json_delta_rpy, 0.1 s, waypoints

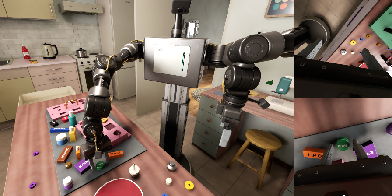R 646 -120 877, 0 0 -100, 91 -42 0, 52. L 451 330 1083, 0 0 -100, 100 0 0, 110. Base. Camera 947 266 1413, -80 -41 -43, -46 89 2

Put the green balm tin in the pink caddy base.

{"right": {"position": {"x": -0.4, "y": 0.4, "z": -3.0}, "rotation": {"roll": -0.3, "pitch": 0.0, "yaw": 0.1}}, "left": {"position": {"x": 0.6, "y": -0.5, "z": 0.2}, "rotation": {"roll": -0.3, "pitch": 0.2, "yaw": 0.1}}}
